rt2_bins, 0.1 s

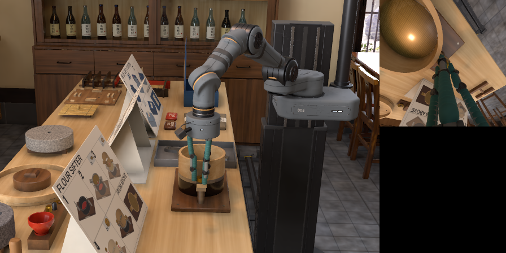R 549 -383 101, 0 0 -100, 7 100 0, 27. Base. Camera 2037 -394 772, -95 -2 -32, -3 100 2

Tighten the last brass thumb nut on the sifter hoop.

0 128 128 128 128 128 128 219 128 128 128
